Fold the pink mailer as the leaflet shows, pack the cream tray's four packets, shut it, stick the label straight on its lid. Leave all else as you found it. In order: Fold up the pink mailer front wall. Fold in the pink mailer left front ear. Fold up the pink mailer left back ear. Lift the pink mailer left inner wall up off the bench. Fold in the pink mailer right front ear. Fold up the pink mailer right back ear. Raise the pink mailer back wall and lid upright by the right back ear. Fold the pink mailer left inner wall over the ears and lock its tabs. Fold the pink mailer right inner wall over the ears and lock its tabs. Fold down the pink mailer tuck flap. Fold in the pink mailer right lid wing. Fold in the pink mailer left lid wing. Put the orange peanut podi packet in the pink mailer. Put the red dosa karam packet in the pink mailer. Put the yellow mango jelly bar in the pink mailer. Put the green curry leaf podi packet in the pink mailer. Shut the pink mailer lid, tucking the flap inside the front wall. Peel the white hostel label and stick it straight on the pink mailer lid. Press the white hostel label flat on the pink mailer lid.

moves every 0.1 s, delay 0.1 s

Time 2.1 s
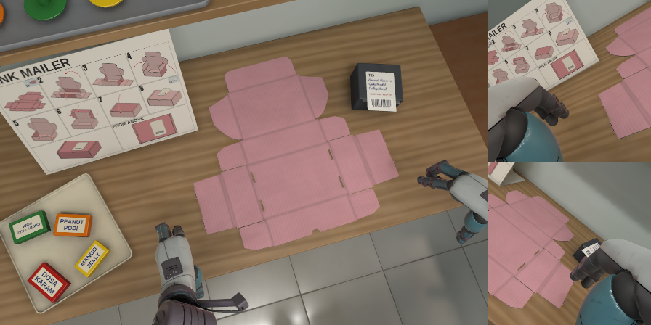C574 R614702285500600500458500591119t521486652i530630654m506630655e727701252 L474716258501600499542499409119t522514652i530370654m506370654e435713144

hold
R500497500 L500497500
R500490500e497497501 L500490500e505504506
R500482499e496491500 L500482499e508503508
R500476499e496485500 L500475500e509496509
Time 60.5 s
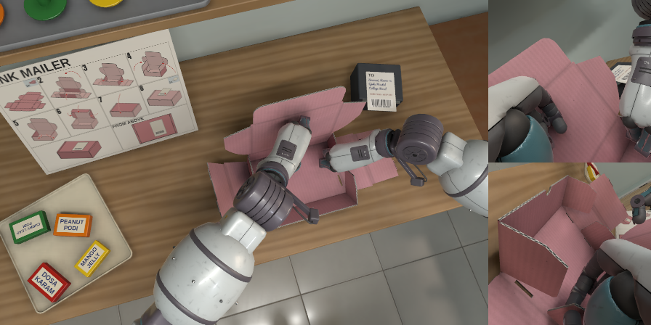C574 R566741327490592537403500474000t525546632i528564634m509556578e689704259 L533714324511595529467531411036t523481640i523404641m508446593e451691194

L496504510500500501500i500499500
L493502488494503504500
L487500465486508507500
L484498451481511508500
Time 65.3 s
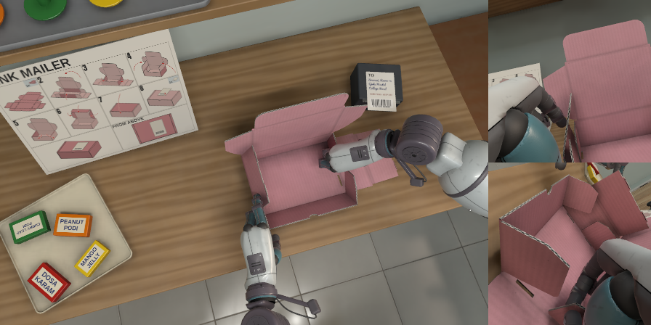C574 R566741327490592537403500474000t524545632i528564634m509556578e689704259 L519729282516577562539552424065t522500653i521383655m508446593e442723145

Li500502500
hold
L500502501499500500500
L500502507i501502500
L498502519500501499500
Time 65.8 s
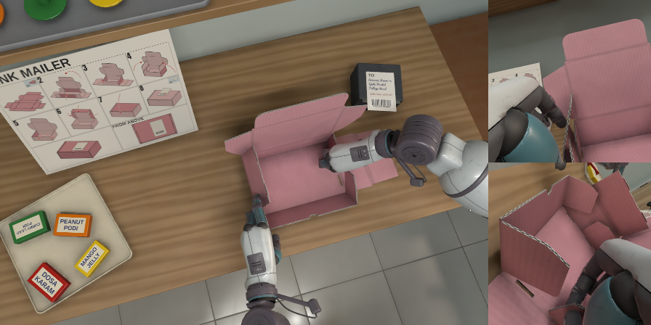C574 R566741327490592537403500474000t524545632i528564634m509556578e689704259 L519729282516577561539552424064t522500653i521385655m508446593e441722146

L497503528500501498500
L497502531499501498500i501500500
L499502529498503499500e503496519
L500502524498508500500t500499500i501499500
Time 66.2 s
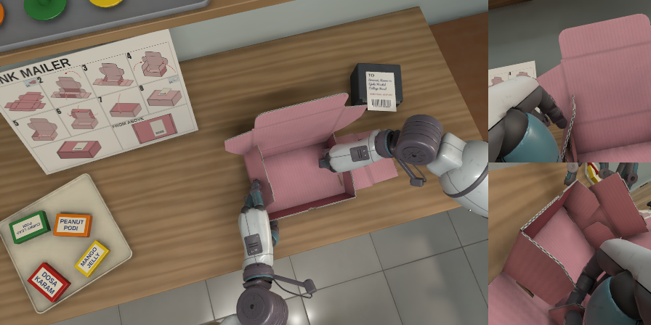C574 R566741327490592537403500474000t524545632i528564634m509556578e689704259 L518729293519577561539551423064t521500653i521386655m508446593e444724152

L501502518497513499500t500498500
L502504513495517498500i500499500
L504505510493518498500
L503505508491517498500
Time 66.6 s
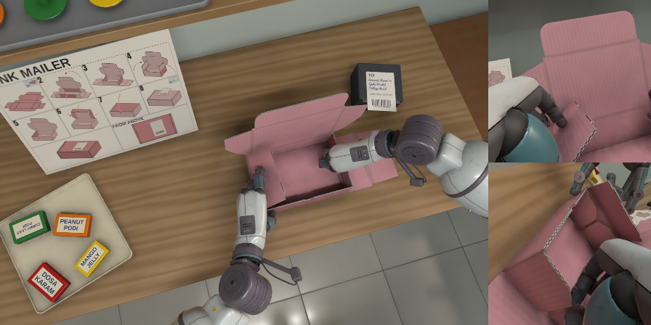C574 R565741327490592537403500474000t524545632i528564634m509556578e689704259 L519730299531580551524546414065t521500653i521385654m508446593e441717156

L503505508489514499500t500497500
L504505508488511504500t500497501e495467522
L505506507488508507500e499472525
L504506506488506508500
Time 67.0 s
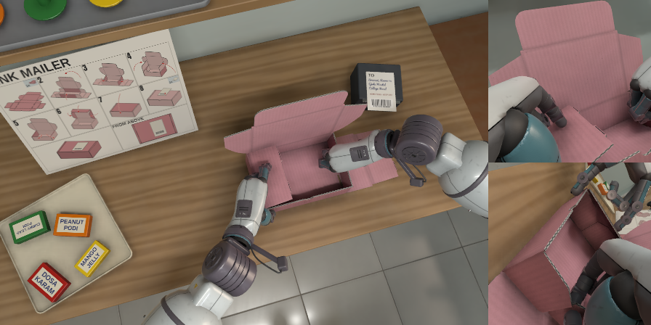C574 R565741327490592537403500474000t524545632i528564634m509556578e689704259 L521731301536587533507533406065t522500653i521384654m508446593e438703162

L504507504489505507500
L503507504489504506500i501502501
R500509502499500499500 L502507503491503505500
R500506503497500499500 Lt499499500
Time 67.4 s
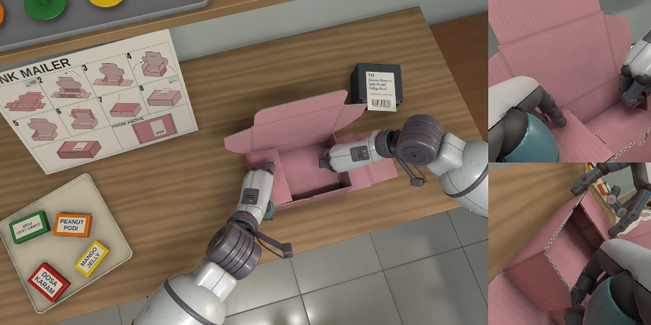C574 R566741328490592537403500474000t524545632i528564634m509556578e689704259 L522733301529594519498520402065t522499654i521383654m508446593e439696170

R499502504496500499500 L501504501t499497500i500506501m500500499
R498499505496500499500 Lt500492501i501511501m500501496
R498497504497500499500 Lt500486501i501517501
Lm500500496
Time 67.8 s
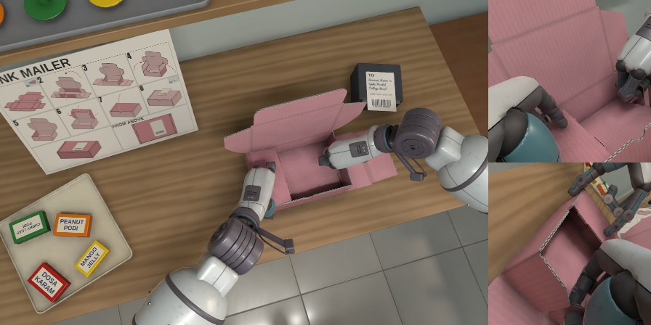C574 R565740329491594532403499474000t524546632i528564635m509556578e687703260 L522733302528595516497518402060t522497654i522388655m508446591e439695172

R499500500 Lt500491500i500508500m500500496
Lt500495500i499502500m500500496
L500503500499500500500t500498499i499500499m500500496
Lt500499499i499499499m500500496
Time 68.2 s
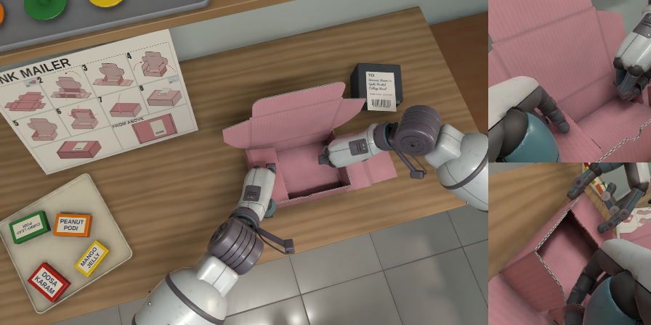C574 R565740329491595531403499474000t524546632i528564635m509556578e686703261 L522733301528595516497518402050t521491654i522396656m508446586e439695172

Lt500500499m500499497
L499499503493501502500t500498500i499501500m500499500
L498493510480504507500m500500503
L498488515473510512500i500501500m500500504
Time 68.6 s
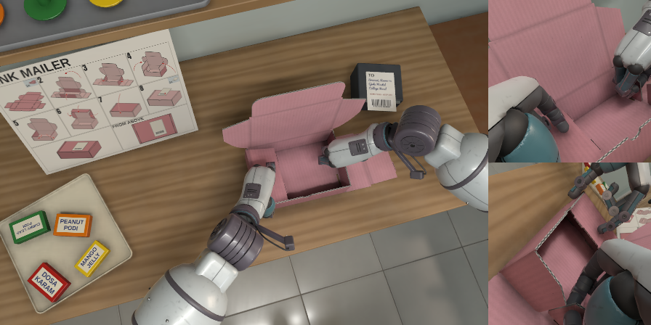C574 R565740329491595531403500474000t524546632i528564635m509556578e686703261 L522733302526596509495511401051t521491653i522395655m508445583e440694174

L497488514476519514500t500501500i500498500m500500505
L495492511485527515500i500496500m500500506
L492497509495532513500t500503500i500495500m500500506
L491500508503534509500t500499500i500498500e510494515
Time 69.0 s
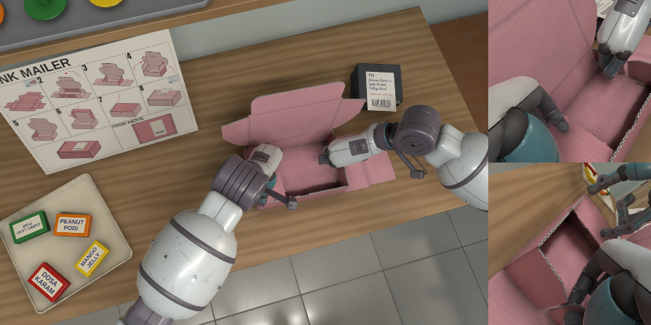C574 R565740329491595531403499474000t524546632i528564635m509556578e686703261 L520729306503597478466480408052t521492653i522394655m508446590e450683194

L490502508507534505500t500499500e504500505
L491504508509534501500t500497500i500502500e502507501
L492507509509533495500t500499500i500501500e503516499
L492507510509532490500t500495500i500505500m500500498e506520502
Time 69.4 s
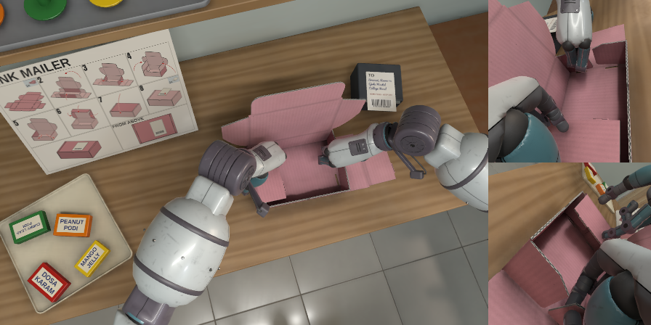C574 R565740329491595531403499474000t524546632i528564635m509556578e686703261 L515729309490599491426487433051t521491653i522394655m508446593e452683198

L493507510508530487500t501490500i501510500m500501496
L494508509507526485500t501489500i501510500
L497509508506520484500t500486499i501514499m500500496
L500509506503513489500t500489499m500500496
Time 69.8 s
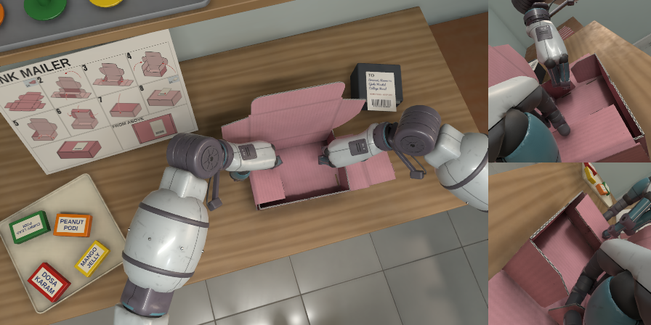C574 R565740329491595531403499474000t524546632i528564635m509556578e686703261 L514732314510599503406510469037t522481653i522402655m508446589e456692200

L507510504500506499500t500488498i501513498m500500496
L509510503498502507500m500500496
L507509502497500512500t500490499i501510499m500500496
L503508501497500513500t500492499i500506499m500500496
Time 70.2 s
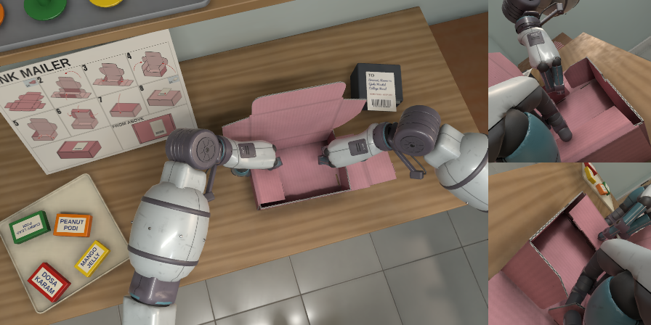C574 R565740329491595531403500474000t524546632i528564635m509556578e686703261 L515735315510599503403511477024t522473652i523413653m508446584e461695203

L501508500497500511500t501488498i501507499m500499497e503487507
L499508500497500508500t501486498i501508499m500499498
L498507500498499507500i501508499m500499498
L498506499498499506500t501488498i501508499
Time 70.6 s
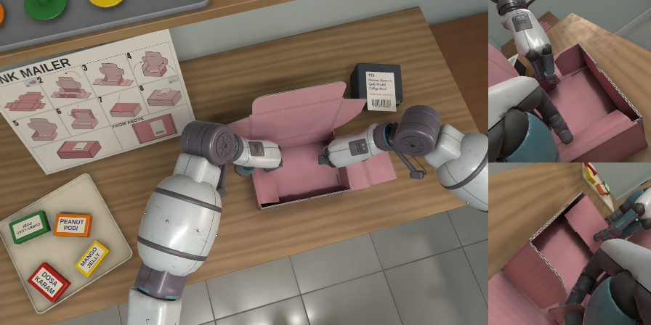C574 R565740329491595531403500474000t524546632i528564635m509556578e686703261 L515737315496600499403496477017t522469652i523417653m508445580e462690207

L499504499498500506500t501489498i501508499m500499499
L498505499499500504500t501489498i501508498
L497505499500500499500i501508498
L495504499501500496500t501490498i501508498
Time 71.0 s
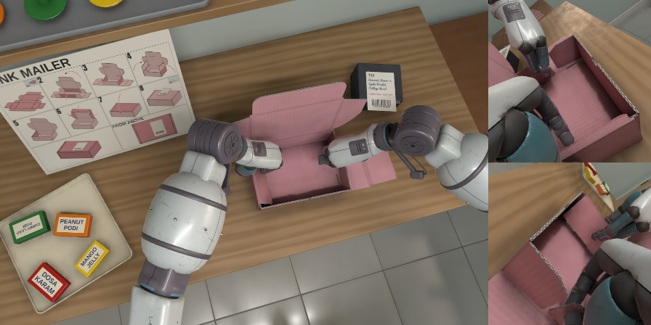C574 R565740329491595531403499474000t524546632i528564635m509556578e686703260 L513738315489599498403489477011t522464652i523421653m508444579e463688208

L497503499i501508499
Li501508499
Lt501493499i501508499
Lt501492499i501508498
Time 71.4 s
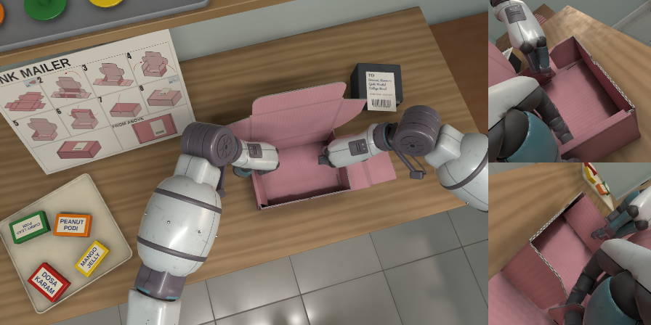C574 R565740329491595531403500474000t524546632i528564635m509556578e686703260 L512739315493600499403493477007t522461651i524423653m508444579e462690206

Lt501491499i501508498
Lt501490498i501509498
Lt501490498
Lt501489497i501509497
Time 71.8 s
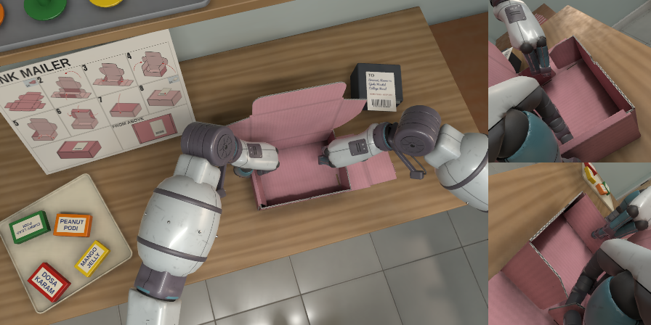C574 R565740329491595531403500474000t524546632i528564635m509556578e686703260 L512739314493600498403493477005t522460652i524425654m508444579e462690206

Lt502489497
Li502509497
Lt502489497i501508498
hold
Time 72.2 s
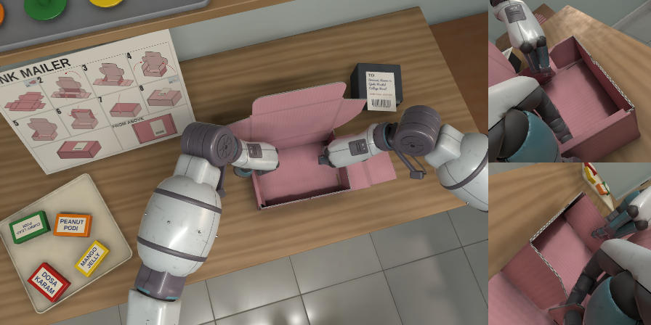C574 R565740329491595531403500474000t524546632i528564635m509556578e686703260 L512739314493600498403492477004t522459652i524426653m508444579e462690206

L500501501500501499500t502482494i502515495
L499501502500502499500t503479494i503518494
L499501502500502500500t503479493
Li503517494
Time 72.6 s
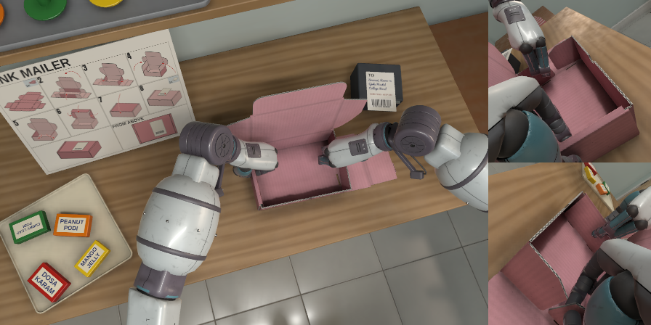C574 R565740329491595531403500474000t524545632i528564635m509556578e686703260 L512739315493600499403493479000t523456651i524428653m508444579e462690207

L501500501i503518493
hold
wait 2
L500500501501500497500
L499500501502500492500
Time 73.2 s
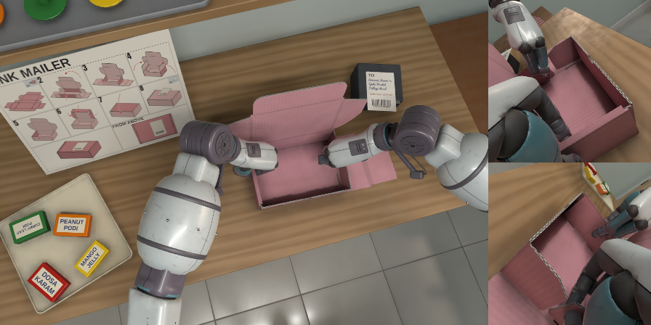C574 R565740329491595531403500474000t524545632i528564635m509556578e686703260 L512739315493600499402493479000t523456652i524428653m508444579e462690207

L498500500502500489500
L497501499502500488500
L497500500503500488500
L497501500503500488500
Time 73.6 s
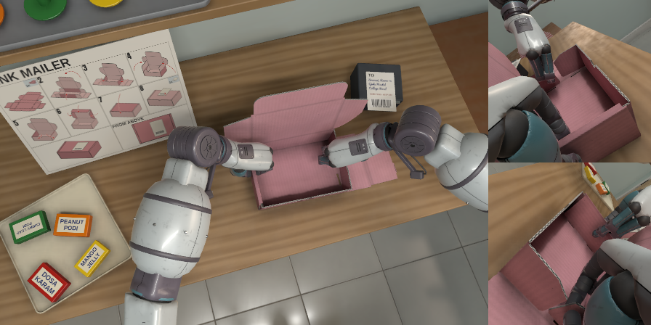C574 R565740329491595531403500474000t524545632i528564635m509556578e686703260 L512739315507600501402507479000t523455651i524428653m508444579e461694204

L497501500502500489500
L497501499502500489500e497509493
L497501499503500489500
L497502499502500489500
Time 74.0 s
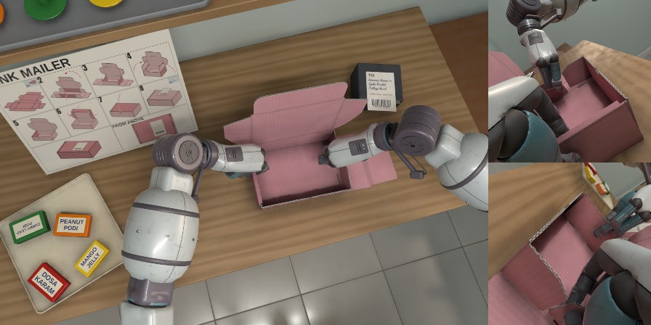C574 R565740329491595531403500474000t524545632i528564635m509556578e686703261 L511739315523597505405523480000t523454651i524427654m508444579e460699201

L498501500501500492500t502485495i503520492
hold
hold
hold
